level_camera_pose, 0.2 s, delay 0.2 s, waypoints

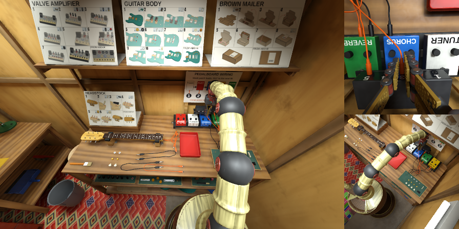R 313 743 745, 0 100 -5, -100 0 1, 9. Base. Camera 900, 0 71 70, 100 0 0
R578686436500600495400500501009 B500500500

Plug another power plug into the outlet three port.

R578686436500600496400500502017
